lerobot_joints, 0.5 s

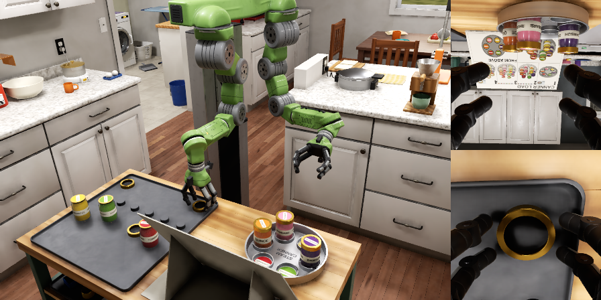R joints 73 -53 48 103 138 122 55, 138 -383 29, 0 0 -100, 98 18 0, 60, tips 18 -38 147, 18 39 147, -18 38 147, -18 -39 146. L joints -15 -21 33 87 88 -82 -138, 433 -116 157, 18 -92 -35, 98 19 0, 67, tips 18 42 146, 18 -41 146, -18 -42 147, -18 42 146. Torso joints 818. Base. Camera 1075 -1181 883, -62 63 -46, 73 68 -5
{"right_j1.pos": 72.9, "right_j2.pos": -53.3, "right_j3.pos": 48.3, "right_j4.pos": 103.0, "right_j5.pos": 138.3, "right_j6.pos": 121.6, "right_j7.pos": 55.1, "right_grip.pos": 48, "right_thumb_x.pos": 18.5, "right_thumb_y.pos": -37.9, "right_thumb_z.pos": 146.9, "right_index_x.pos": 18.4, "right_index_y.pos": 38.6, "right_index_z.pos": 146.9, "right_middle_x.pos": -18.4, "right_middle_y.pos": 38.3, "right_middle_z.pos": 146.8, "right_ring_x.pos": -18.4, "right_ring_y.pos": -38.6, "right_ring_z.pos": 146.4, "left_j1.pos": -15.0, "left_j2.pos": -20.7, "left_j3.pos": 33.0, "left_j4.pos": 87.2, "left_j5.pos": 87.9, "left_j6.pos": -82.4, "left_j7.pos": -137.6, "left_grip.pos": 53, "left_thumb_x.pos": 18.4, "left_thumb_y.pos": 42.0, "left_thumb_z.pos": 146.4, "left_index_x.pos": 18.4, "left_index_y.pos": -41.0, "left_index_z.pos": 146.1, "left_middle_x.pos": -18.4, "left_middle_y.pos": -41.8, "left_middle_z.pos": 146.5, "left_ring_x.pos": -18.4, "left_ring_y.pos": 42.4, "left_ring_z.pos": 146.4, "t1.pos": 817.8, "forward.pos": 0.0, "left.pos": 0.0, "turn_left.pos": 0.0}

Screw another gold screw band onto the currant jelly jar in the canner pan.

{"right_j1.pos": 72.9, "right_j2.pos": -52.4, "right_j3.pos": 46.7, "right_j4.pos": 102.5, "right_j5.pos": 139.6, "right_j6.pos": 119.4, "right_j7.pos": 56.4, "right_grip.pos": 46, "right_thumb_x.pos": 18.5, "right_thumb_y.pos": -34.9, "right_thumb_z.pos": 147.0, "right_index_x.pos": 18.4, "right_index_y.pos": 35.5, "right_index_z.pos": 146.9, "right_middle_x.pos": -18.4, "right_middle_y.pos": 35.2, "right_middle_z.pos": 146.8, "right_ring_x.pos": -18.4, "right_ring_y.pos": -35.5, "right_ring_z.pos": 146.4, "left_j1.pos": -15.0, "left_j2.pos": -20.6, "left_j3.pos": 32.9, "left_j4.pos": 87.2, "left_j5.pos": 87.9, "left_j6.pos": -82.4, "left_j7.pos": -137.6, "left_grip.pos": 53, "left_thumb_x.pos": 18.4, "left_thumb_y.pos": 42.5, "left_thumb_z.pos": 146.4, "left_index_x.pos": 18.4, "left_index_y.pos": -41.3, "left_index_z.pos": 146.1, "left_middle_x.pos": -18.4, "left_middle_y.pos": -42.1, "left_middle_z.pos": 146.3, "left_ring_x.pos": -18.4, "left_ring_y.pos": 43.2, "left_ring_z.pos": 146.8, "t1.pos": 817.8, "forward.pos": 0.1, "left.pos": 0.0, "turn_left.pos": 0.0}
